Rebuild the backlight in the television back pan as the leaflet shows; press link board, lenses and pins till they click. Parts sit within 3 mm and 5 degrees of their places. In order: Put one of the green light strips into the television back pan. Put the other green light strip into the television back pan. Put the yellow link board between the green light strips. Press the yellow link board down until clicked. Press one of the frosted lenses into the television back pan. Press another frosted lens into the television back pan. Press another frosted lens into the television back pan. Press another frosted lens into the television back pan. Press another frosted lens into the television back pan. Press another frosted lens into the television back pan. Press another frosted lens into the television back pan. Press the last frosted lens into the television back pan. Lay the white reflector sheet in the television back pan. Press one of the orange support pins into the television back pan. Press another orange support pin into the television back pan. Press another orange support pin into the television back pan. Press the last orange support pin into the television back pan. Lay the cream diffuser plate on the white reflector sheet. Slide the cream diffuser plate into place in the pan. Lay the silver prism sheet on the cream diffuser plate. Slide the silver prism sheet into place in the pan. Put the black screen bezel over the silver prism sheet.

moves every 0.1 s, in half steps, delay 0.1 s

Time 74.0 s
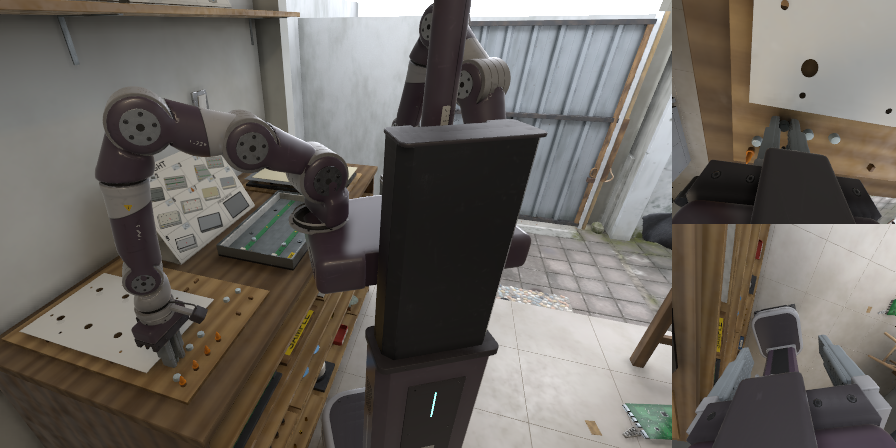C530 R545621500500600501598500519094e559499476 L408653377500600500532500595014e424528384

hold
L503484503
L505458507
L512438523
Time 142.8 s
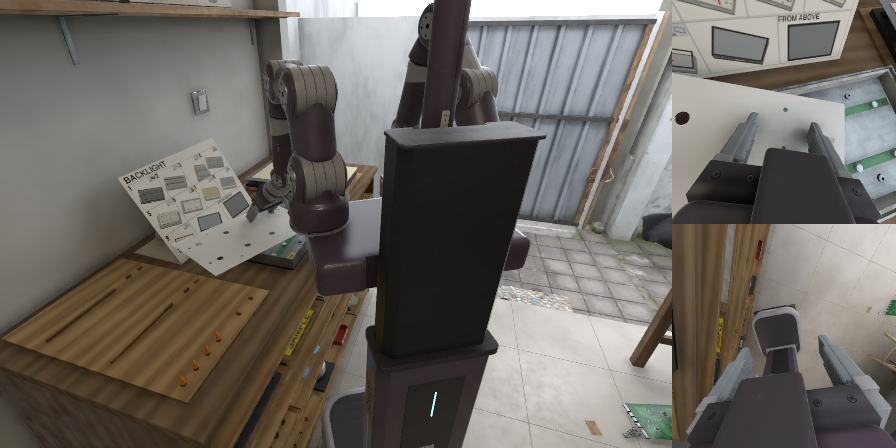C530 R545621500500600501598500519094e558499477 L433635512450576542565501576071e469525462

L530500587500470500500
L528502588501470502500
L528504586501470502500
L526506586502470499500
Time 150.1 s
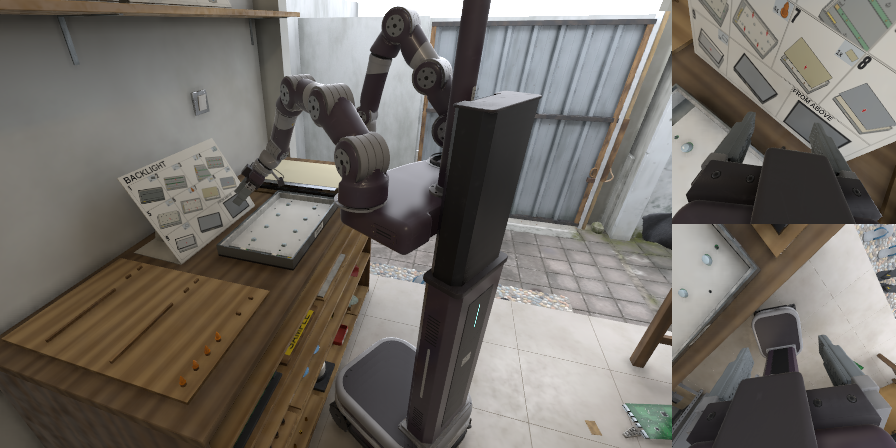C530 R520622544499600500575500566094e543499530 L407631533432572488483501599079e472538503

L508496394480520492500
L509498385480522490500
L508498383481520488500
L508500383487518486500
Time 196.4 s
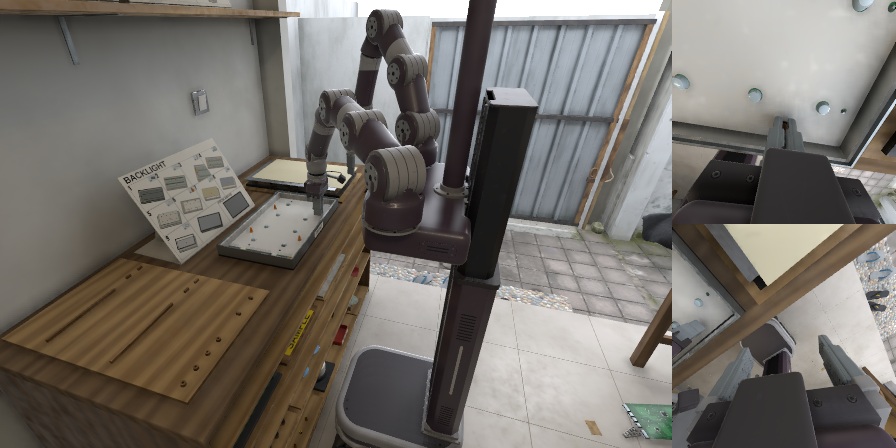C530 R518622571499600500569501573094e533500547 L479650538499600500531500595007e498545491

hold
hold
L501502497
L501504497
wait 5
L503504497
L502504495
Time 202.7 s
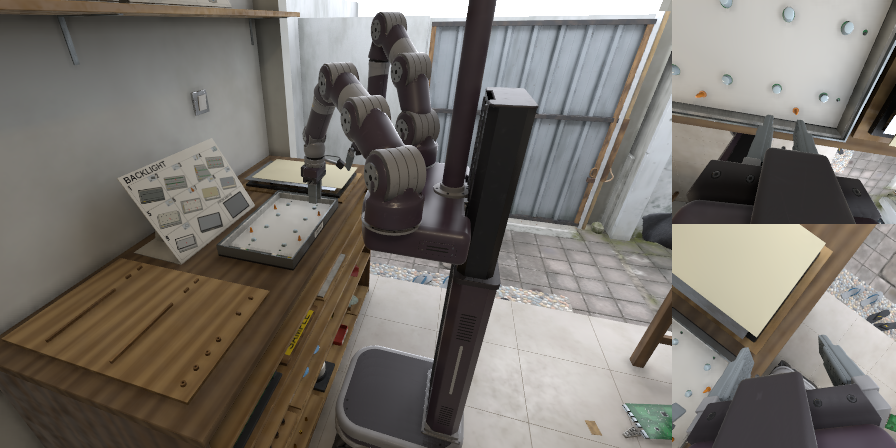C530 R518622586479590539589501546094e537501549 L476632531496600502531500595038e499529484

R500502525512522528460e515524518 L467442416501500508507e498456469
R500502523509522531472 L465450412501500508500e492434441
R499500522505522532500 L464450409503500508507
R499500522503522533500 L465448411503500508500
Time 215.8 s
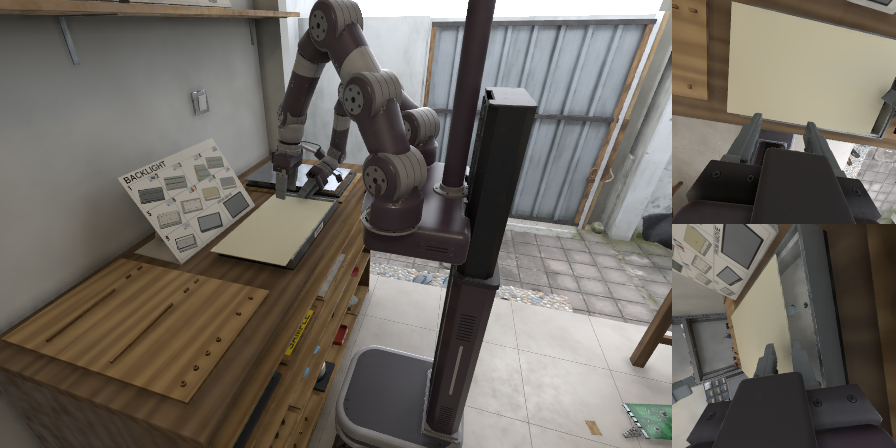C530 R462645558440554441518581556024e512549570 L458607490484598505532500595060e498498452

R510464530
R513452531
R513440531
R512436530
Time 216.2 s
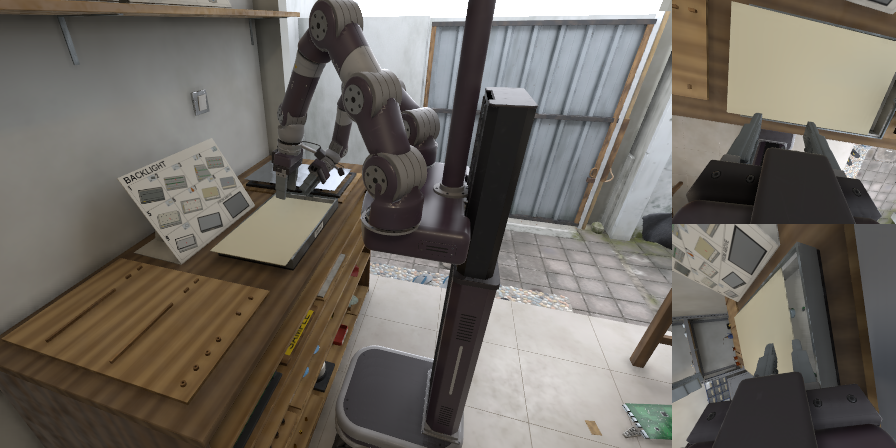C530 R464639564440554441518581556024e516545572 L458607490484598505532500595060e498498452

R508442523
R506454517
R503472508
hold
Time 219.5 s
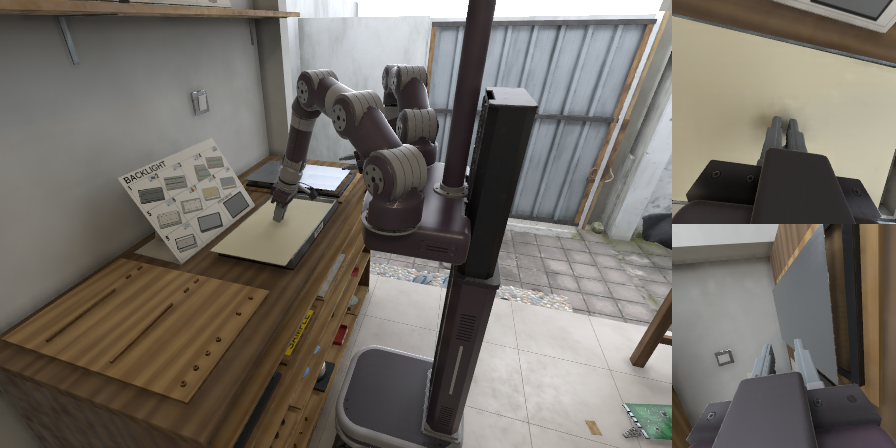C530 R504625602421529554528595490030e549539577 L445643517467594512532499595010e486532477

R532522521506520492500
R517530511502512495500
R508522504
hold
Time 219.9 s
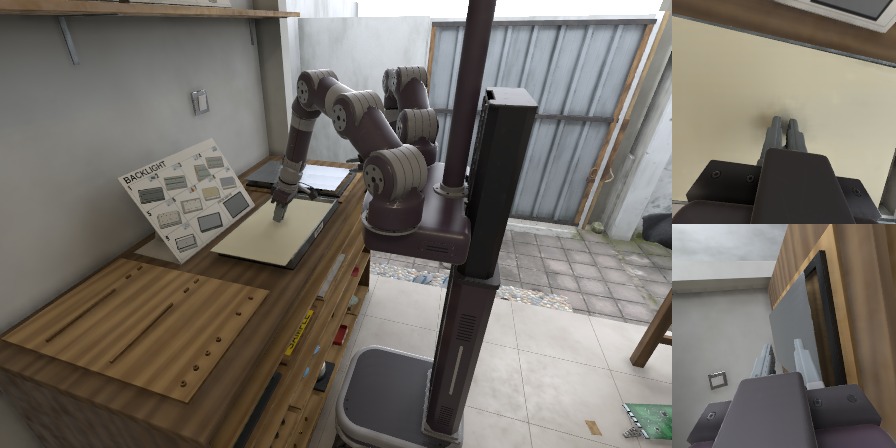C530 R511629606432531566532594489030e549543577 L445643517467594512532499595010e486532477

R501498497
hold
hold
hold
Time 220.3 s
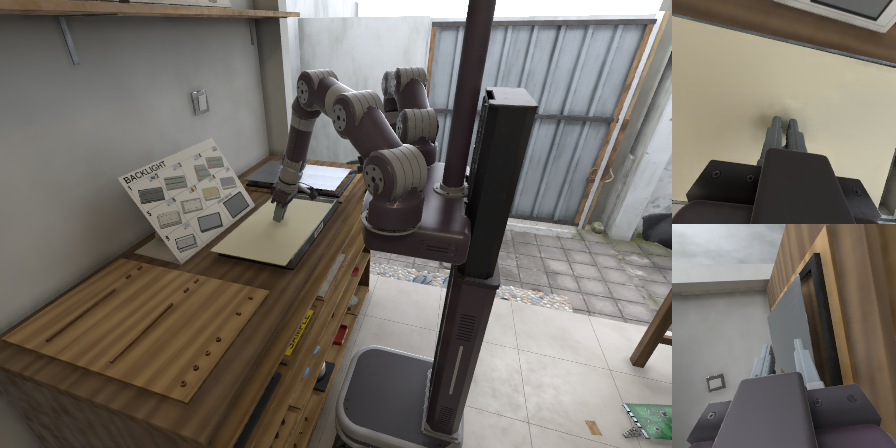C530 R511631606433531567533594489030e549544578 L445643517467594512532499595010e486532477

hold
L501502497
L501504497
L501504497
L503504503
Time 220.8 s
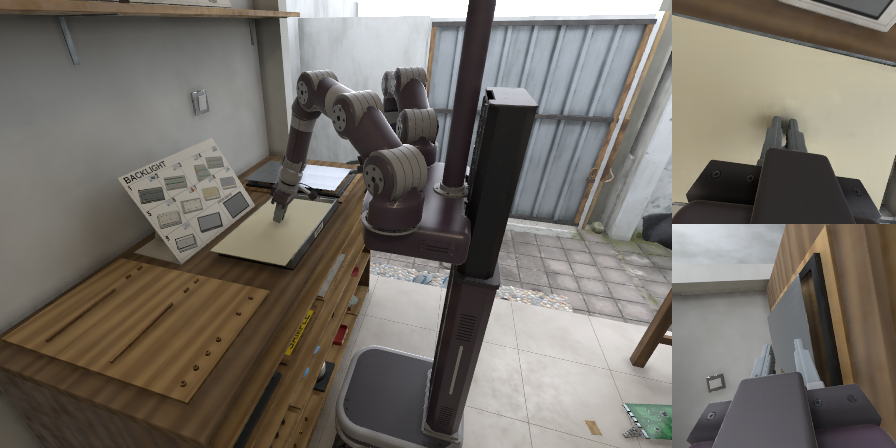C530 R511631606433532567533594489030e549544578 L445644517467594512532499595011e486533477

L506504511
L508504518
L507504521500500500500
L507504521
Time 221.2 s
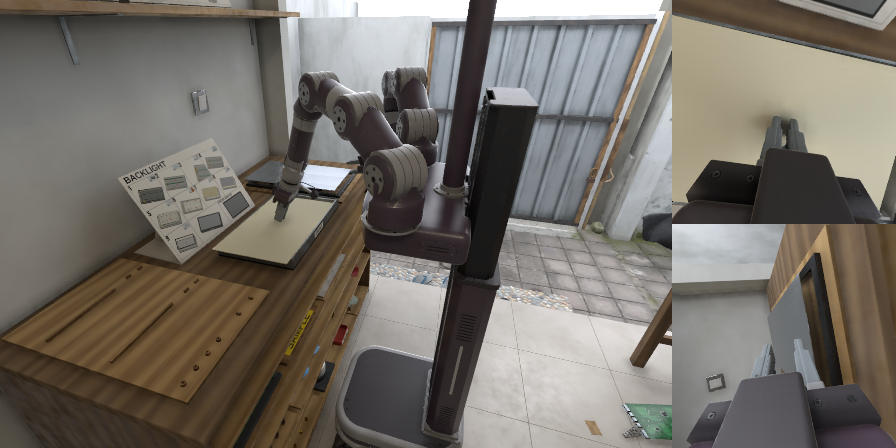C530 R511631606433531567533594489030e549544578 L446644520466594511532500595011e487534479

L509502520
L509502520
L507502521
L507502519
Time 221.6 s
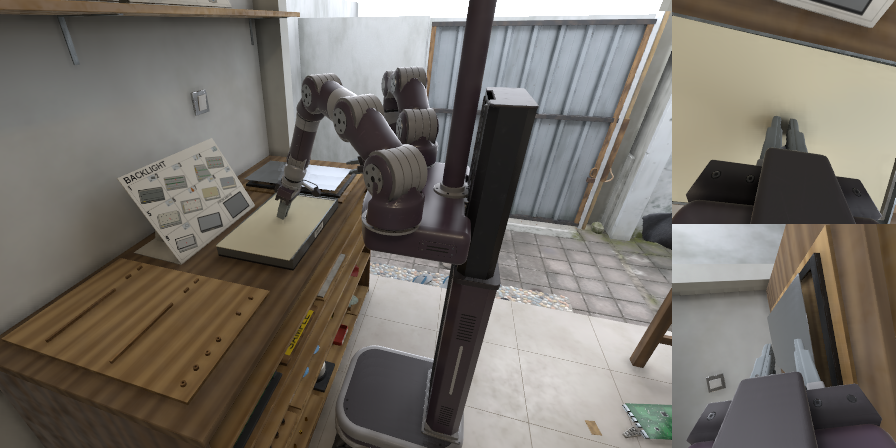C530 R511631606433532567533594489030e549544578 L447644524466594511531500595011e489535481

L508504518
L509504520
L509502520
L505498515
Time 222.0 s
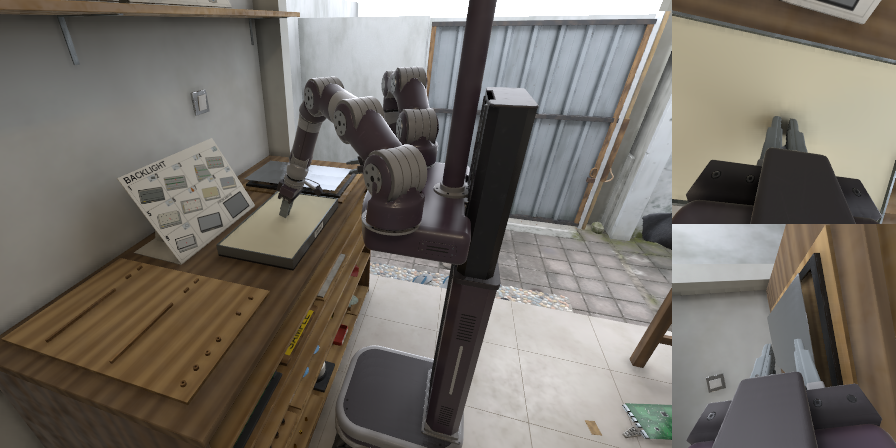C530 R511631606433532567533594489030e549544578 L449645528467594511531500595010e490537483

hold
L502498499
hold
hold
R494516494 L502470495
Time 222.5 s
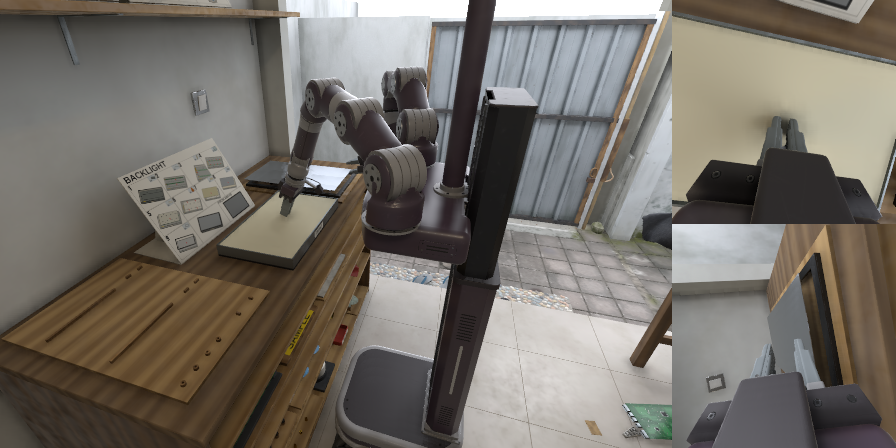C530 R511631606433532567533594489030e549544578 L449645530467594511532500595011e491538483

R486536490502500499500 L506440485499500498510
R481548488 L509420465499500496500
R480546490 L514414442497500492511
R478536499 L517418422497500491500
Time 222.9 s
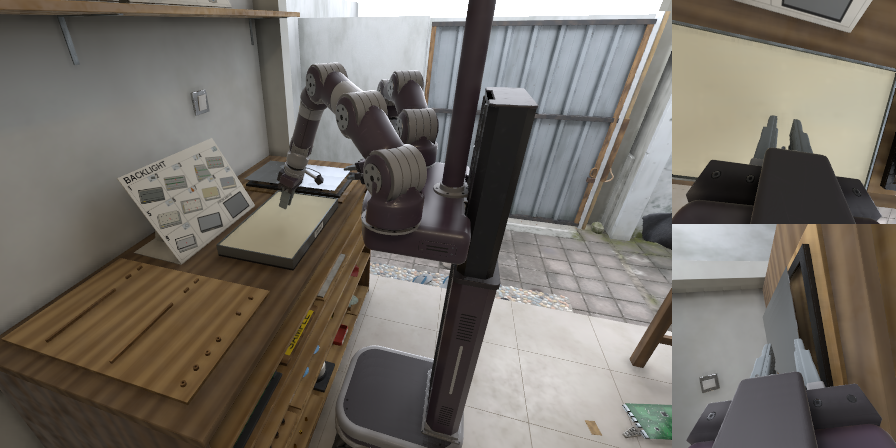C530 R508639605433531567533594489030e546551579 L450633526468594511532499595031e492529480

R477522508 L520426411496500489512
R479514514 L522432406494500487500
R481508517500500500500 L524434403494500487511
R482506517 L524438405494500487500
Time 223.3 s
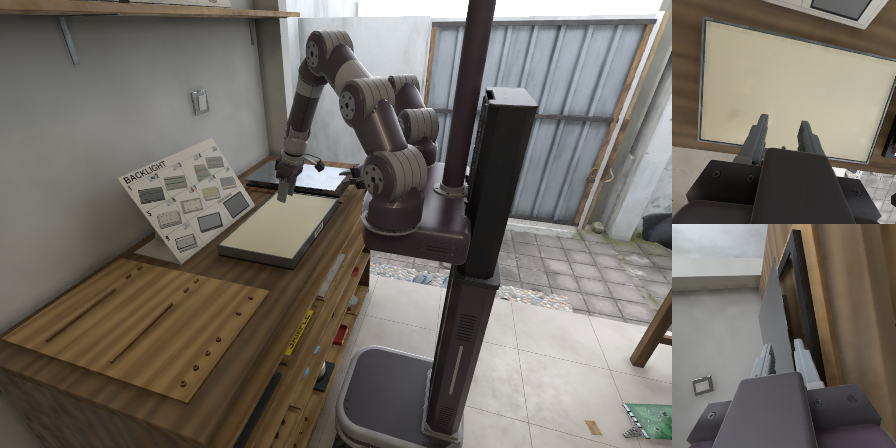C530 R503643607433531567533594490030e540557579 L454620510474596510532499595044e494511467

R486504515500500500491 L522442410494498487505
R492504507 L518454428494498489500
R498504501500500500491 L512466449
R501502497 L507482472497500497500
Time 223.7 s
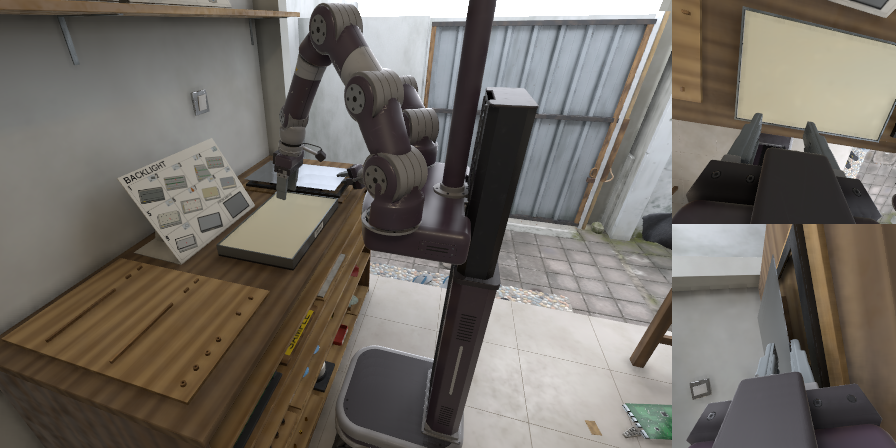C530 R500645610432531567532594489012e537558579 L458607492482598506532500595060e498500454

R503502497500500500488
R503502497 L501498496499500498500
R503504497
hold
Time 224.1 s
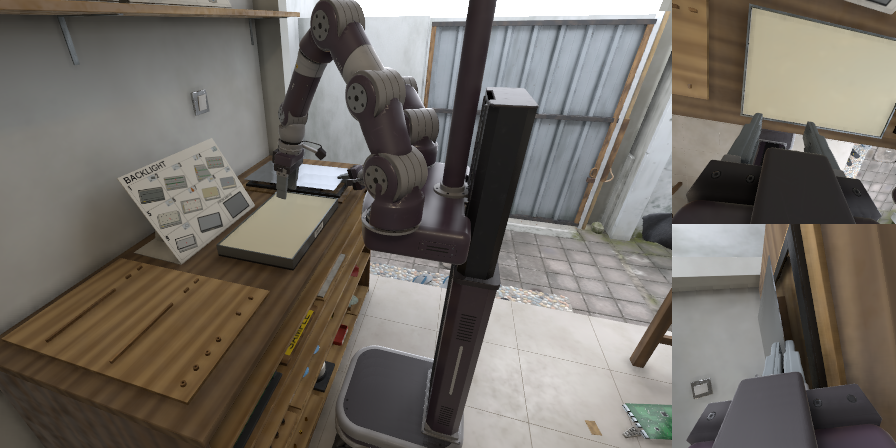C530 R500646610432530567531594490007e538559579 L458606490483598506532500595060e499498451

hold
hold
R501474497499500498500
R499450498500500500500
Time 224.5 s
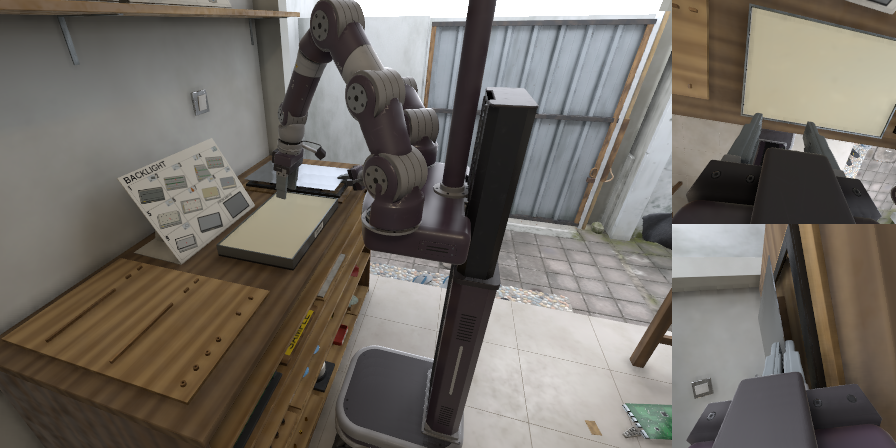C530 R500646610432529567531595490007e538560579 L458606490484598506532500595060e499498451

R497434499501500502500
R496434499501500502500
R492432501501500502500
R490432501503500503500
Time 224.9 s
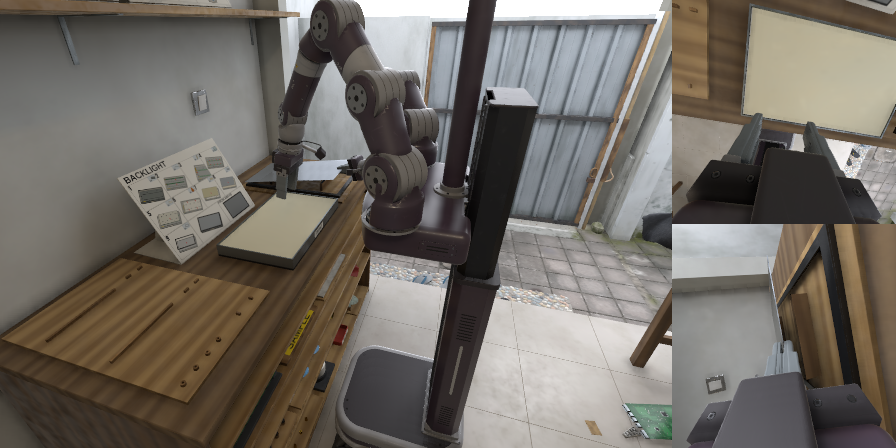C530 R500634610431527567528595490003e538550577 L458606490484598505532500595060e499498451

R490432501503500503500
R492434501501500502500
R496434499
R505438496
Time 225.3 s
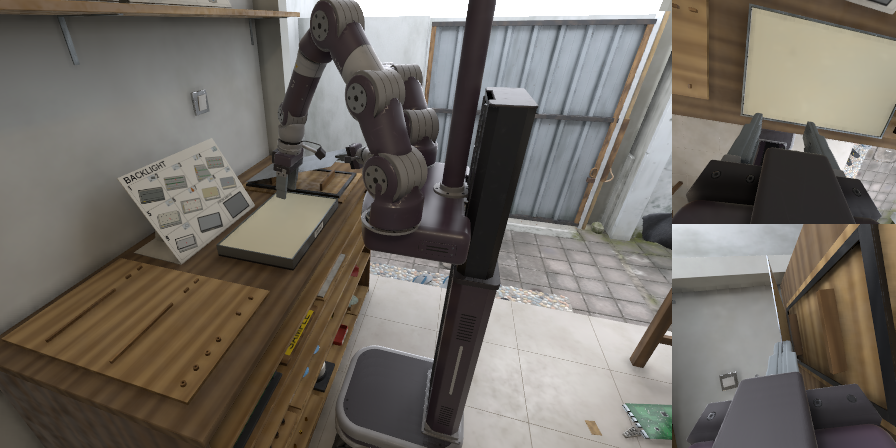C530 R498621611431525568526596491000e537537574 L458606490484598505532500595060e499498451

R525452487501496502500
R544466481501492502500
R559478475501490502500
R564484471503490501500e577492509 Le502500499
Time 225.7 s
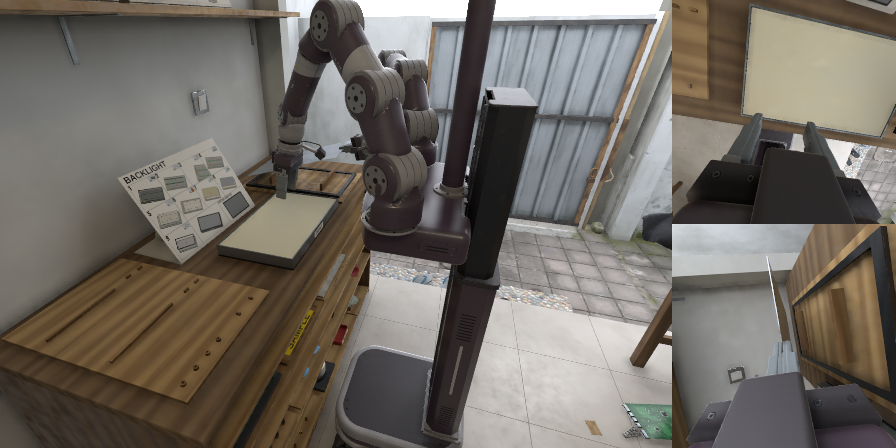C530 R503611608428525565527596492000e544527571 L458606490484598505532500595060e499498451

R569484468503488501500
R574482462501484502500
R574478457501480502500
R571478454501476502500
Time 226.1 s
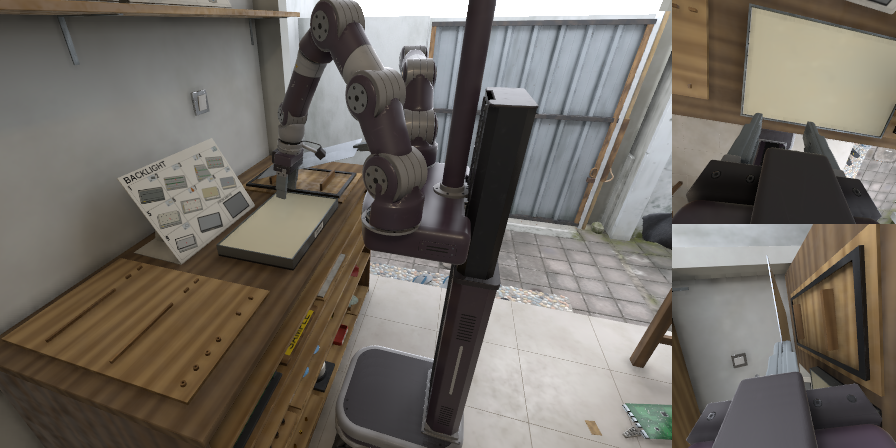C530 R518608601422525557527596495000e561524570 L458606490484598505532500595060e499498451

R558480454501474502500
R542482456501472502500
R522484459501472502500
R506486462500472500500
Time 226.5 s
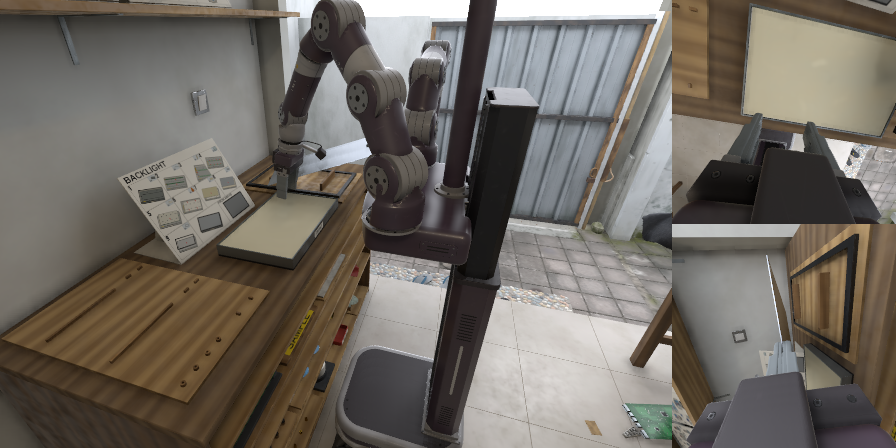C530 R529604592412525541527596500000e578521565 L459606490484598506532500595060e499498451

R492488465500472500500
R483490468501472502500
R471492470501472502500
R461492473501472502500
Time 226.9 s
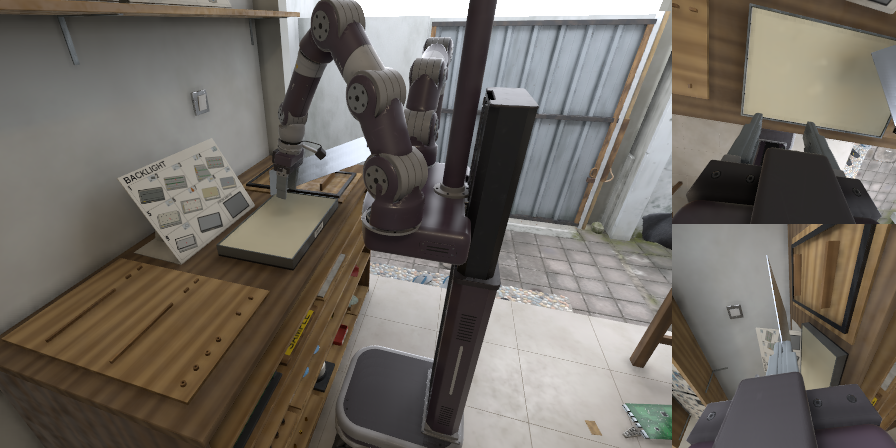C530 R527602586406525524527596505000e579519564 L459606490483598506532500595060e499498451

R453494474500472500500
R447496476500474500500
R442498478501474502500
R438498479499472503500
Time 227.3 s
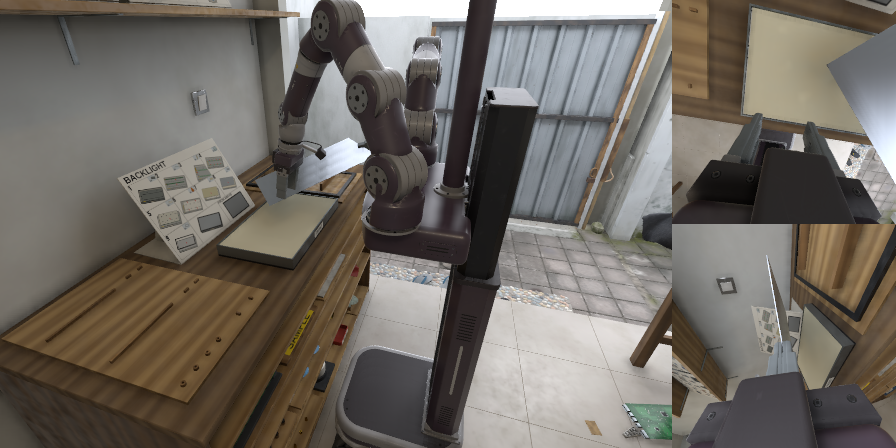C530 R516601581403525502525596511000e571518567 L459606490483598506532500595060e499498451

R434500481500472500500
R430502482500472500500
R426504483501472502500
R427506485499472503500
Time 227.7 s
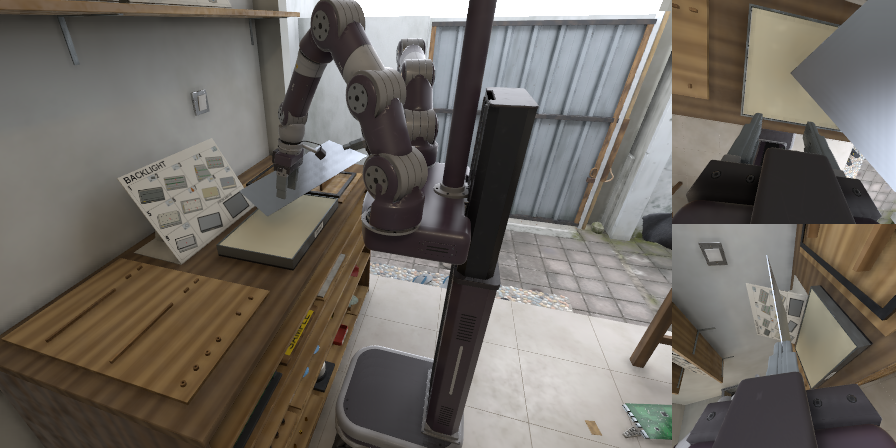C530 R501602577405525482522596515000e559520570 L459606490483598506532500595060e499498451

R428506487499474503500
R428508489500474500500
R428510489500474500500
R433512489501474502500
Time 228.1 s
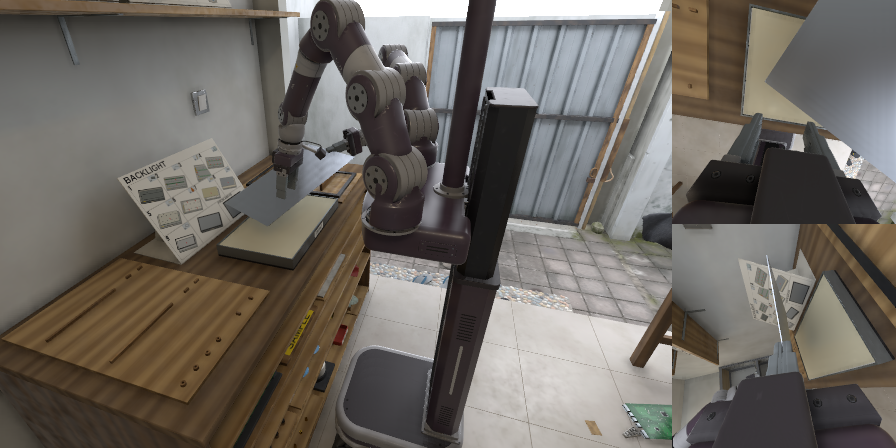C530 R486604575411525463519596519000e545524573 L458606490483598506532500595060e499498451

R440512491501474502500
R447514493501476502500
R456514494500478500500
R465514495500480500500
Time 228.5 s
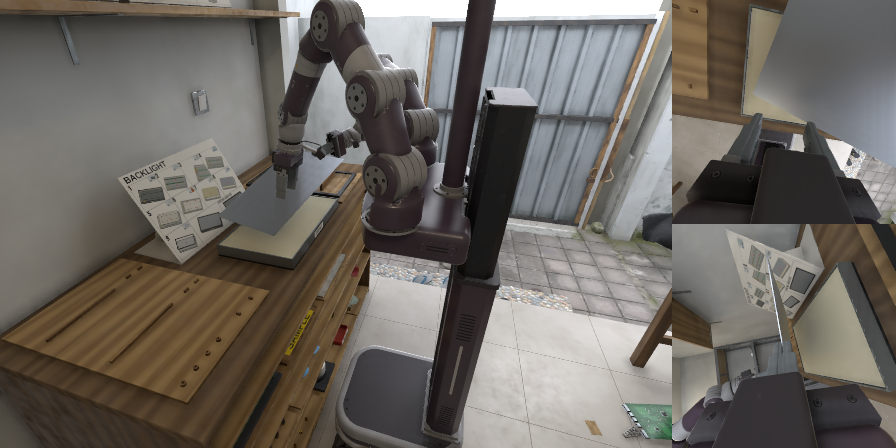C530 R473607573420525446514596522000e533530574 L458606490483598506532500595060e499498451

R473514497501484502500
R480514496499486503500
R485512494498486501500
R490512495500488500500
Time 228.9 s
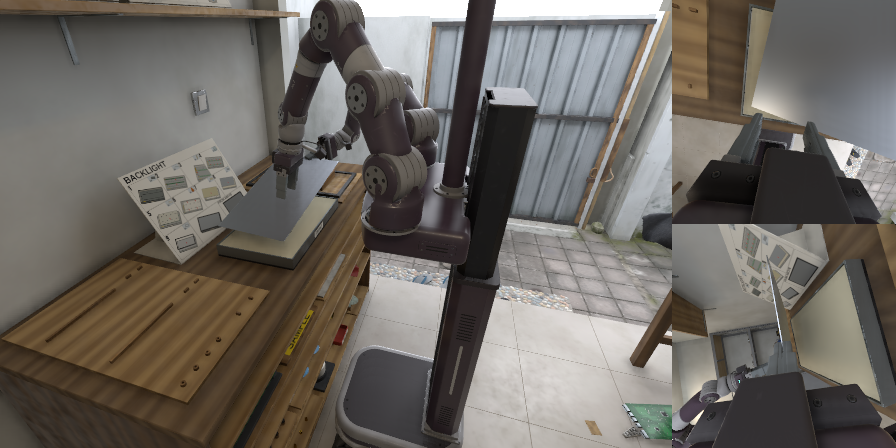C530 R468611572427524436511597524000e526537575 L458606490483598506532500595060e499498451

R494510496500490500500
R497508497500492500500
hold
R501500497
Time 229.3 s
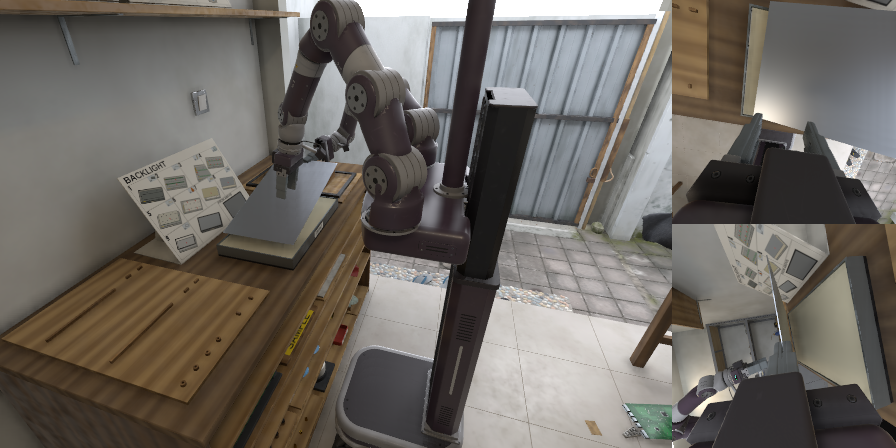C530 R466613572433525430510596525000e523542576 L458606490483598506532500595060e499498451

hold
hold
hold
R500514494497498503500
R499532492498496505500
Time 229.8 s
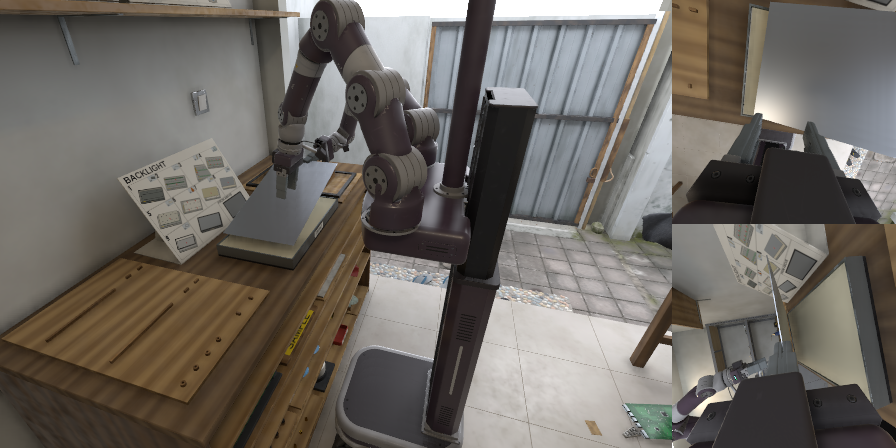C530 R466613572432525431510596525000e523542576 L458606490484598506532500595060e499498451

R500538494
R501534497499498503510
R503536501498500501507
R503540503502500499500
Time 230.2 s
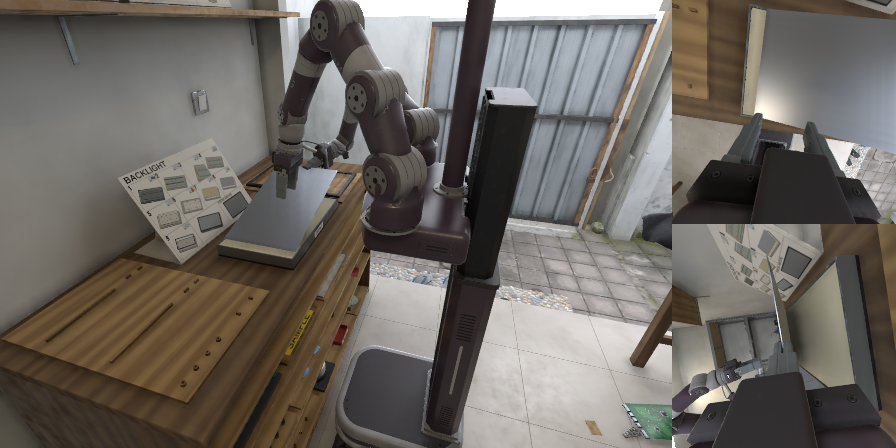C530 R466620571433522429507597524001e522550578 L458606490484598506532500595060e499498451

R504540505508500497506
R503538503513500495511
R503532501517500494500
R502528499519500493504
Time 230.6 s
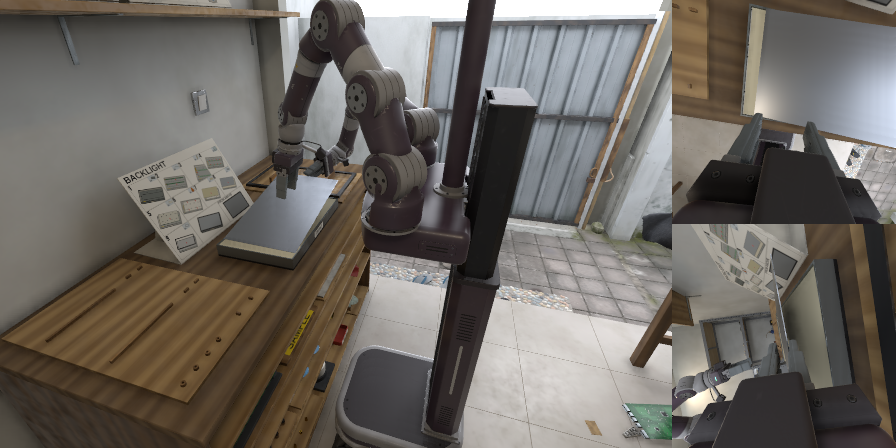C530 R466629573434526430508596528016e522556579 L458606490484598506532500595060e499498451

R502526499519500493500
R502528499519500493503
R502530499519500493500
R502534499519500493500
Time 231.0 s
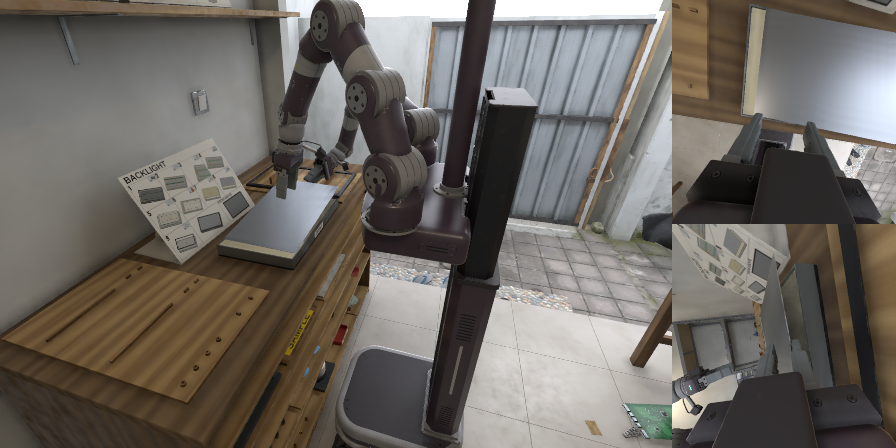C530 R467635573435536433512592538023e521555578 L458606490484598506532500595060e499498451

R502538499517500494500
R502536499515500495500
R503528503511500496500
R505516509506502498503
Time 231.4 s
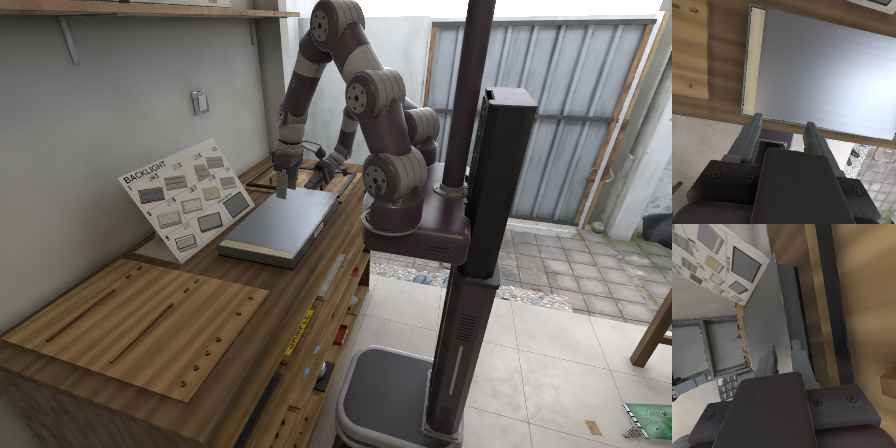C530 R467644573437548438516585550023e520556577 L458606490484598506532500595060e499498451

R508500516
R510486522
R512470530
R514454533
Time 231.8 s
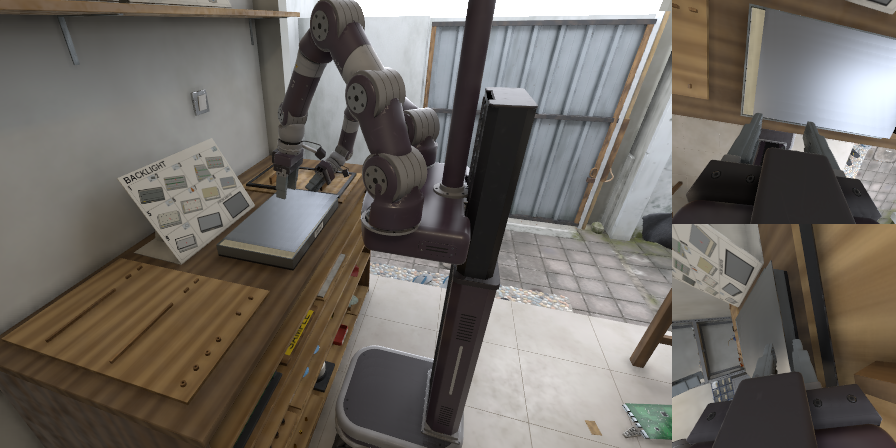C530 R468645576437550440517584552026e521557578 L458606490484598506532500595060e499498451

R514442535
R511436532
R509442526
R507452519
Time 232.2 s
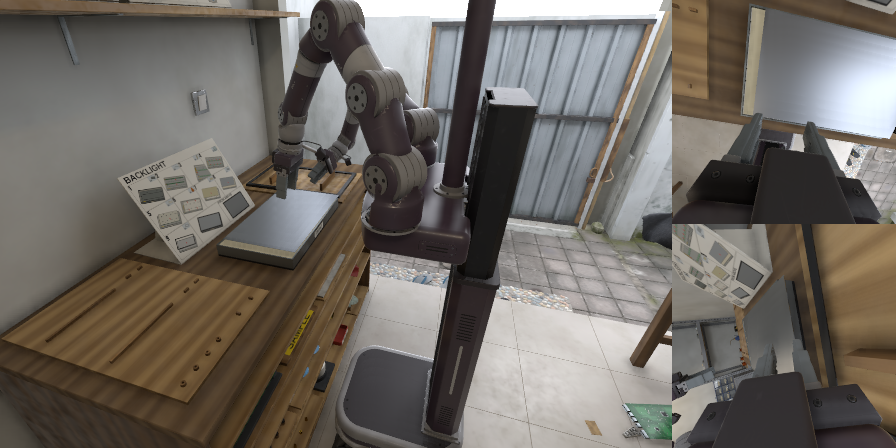C530 R470634584437550440517584552026e525551579 L458606490484598505532500595060e499498451

R505472509
hold
hold
hold
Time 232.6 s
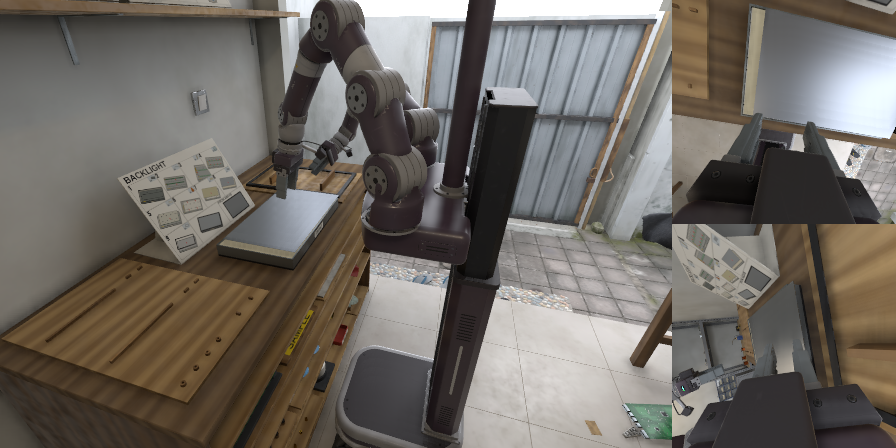C530 R471628587437550440517584552026e526547579 L458606490484598505532500595060e499498451

hold
R503494501499508503500 L489520510501500504491
R506492504499518504500 L475546526503500508476
R510490509498528505500 L462570538504500511500
R513490513498534505500 L456580545505500515484
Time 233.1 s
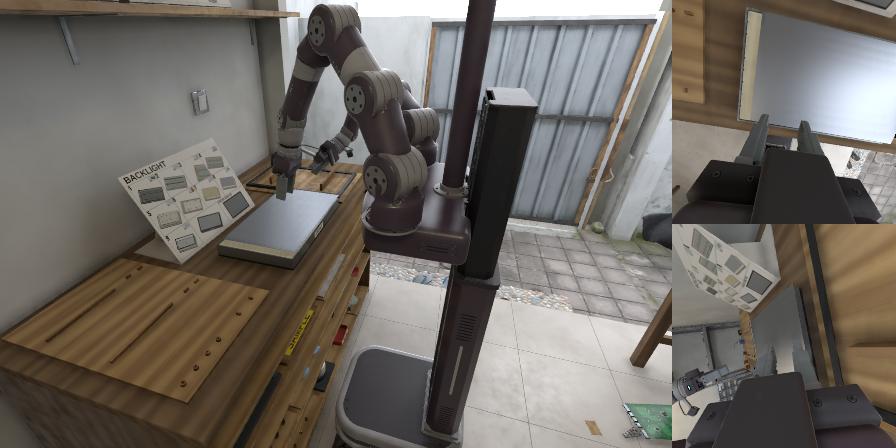C530 R472628588433548444519584550026e527546579 L456611492481598506532500595036e496501454

R513490514498538505500 L454586550506500517500
R515490514499538503500 L454588550508500516491
R515492514500536500500 L459584542506500513500
R516494516504536499500 L469576532506502511500
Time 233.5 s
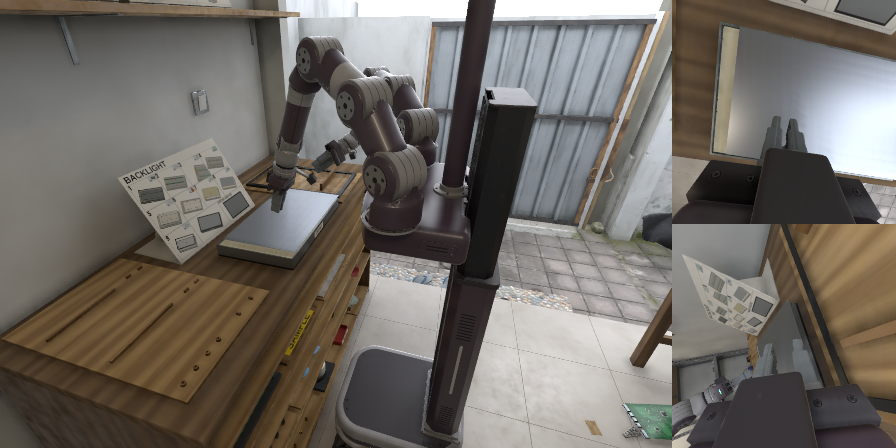C530 R474626591421545460527586544026e533540579 L447626501473596508531501595011e488516466

R519494517507536495500 L481560519
R520496516507536491500 L494542506502500506500
R520496516509536489500 L498520501
R520498516512534485505 L502506499
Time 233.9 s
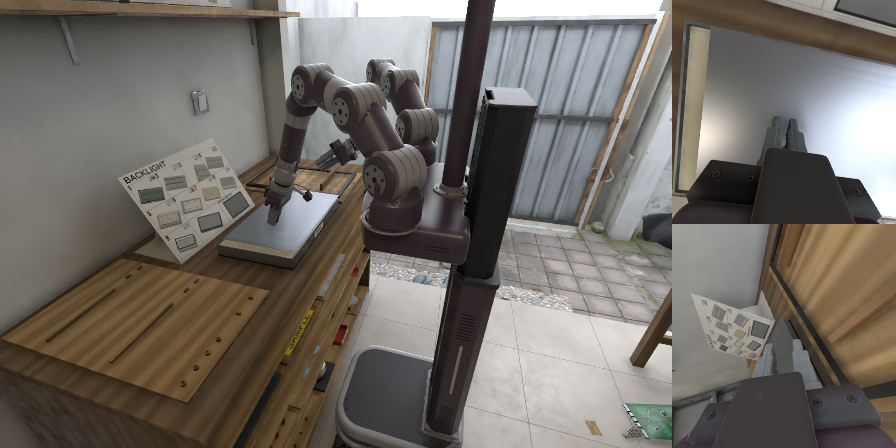C530 R477626595414548483540584537026e536533576 L442641507468594510532500595011e484529471

R522498516513530483500
R522500516514528480503
R524500515516526478500
R524500515517524475500
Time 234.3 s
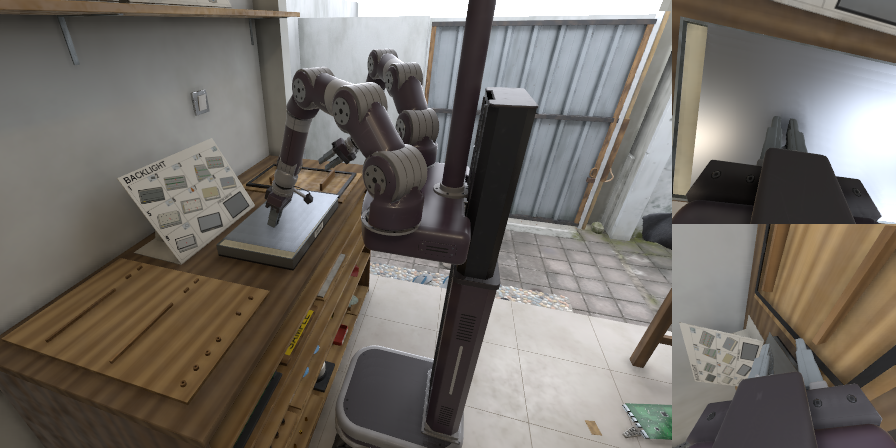C530 R482626599420559511559574532034e536526571 L442643508466594511531501595011e485530471

R524500515516522473500
R524502515515520471500
R526502514513518470500
R526500514512516468500
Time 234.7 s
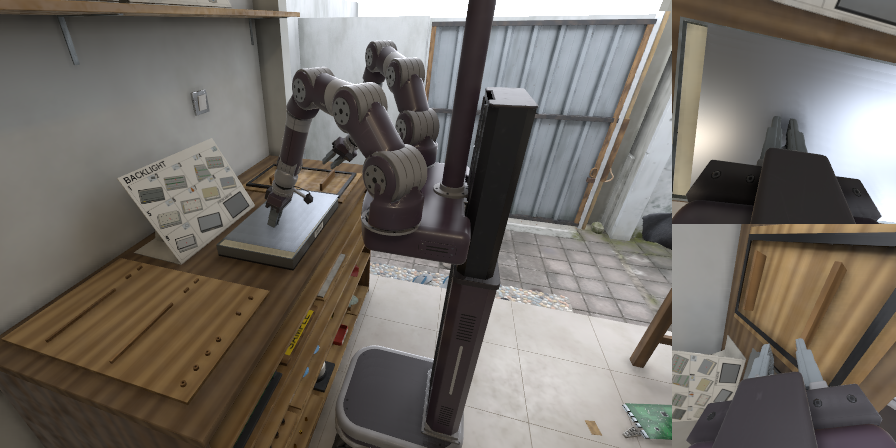C530 R486626603433569528574561529034e534520564 L442643508466594511532501595011e485530471

R527500512510516467500
R527502512505516466500
R527502512500516468500
R527502510494518470500e484492484
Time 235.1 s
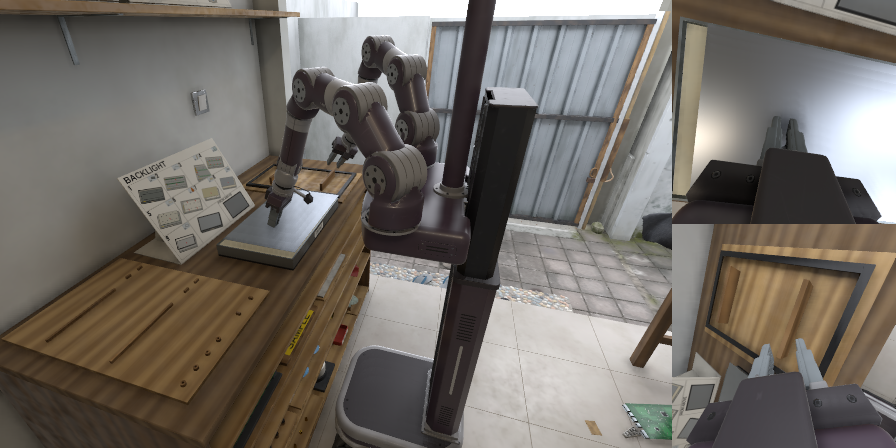C530 R493628606457580541590538522034e530517558 L442643508466594511532501595011e485530471

R526502508487520475500e488496496
R526502508480520479500e492500503
R523500507476520485500
R525502504473522488500
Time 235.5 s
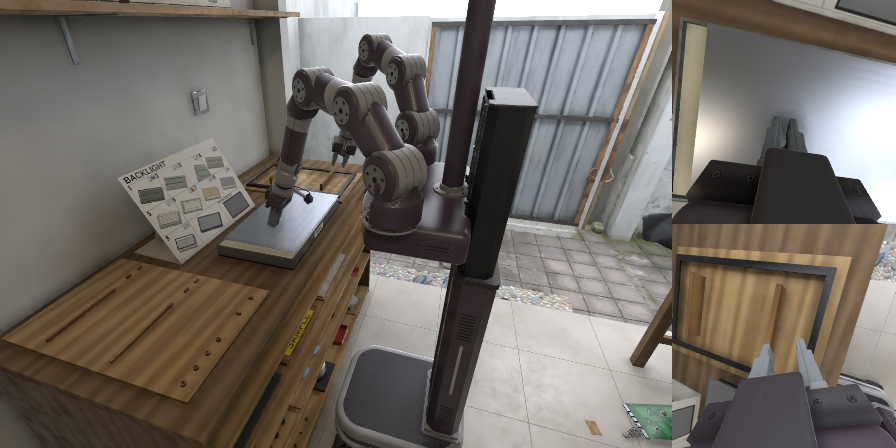C530 R498629608475589539597523509034e528515557 L442643508466594511532501595011e485530471

R523500507473522490500
R525502504473522490500
R524502502475520490500
R522504503475520490500
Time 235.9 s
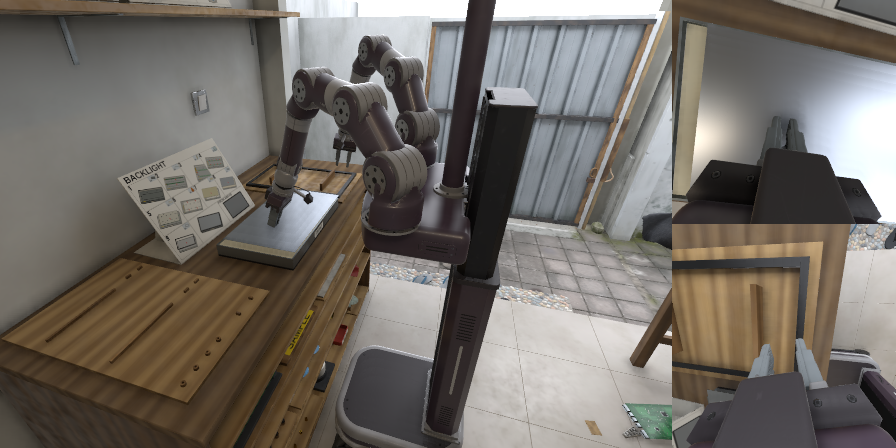C530 R502630609488596523598515490034e528517560 L442643508466594511532500595011e485530471

R522504503475520490500
R520508502477520489500
R515516499485514493500
R508524499492508494500
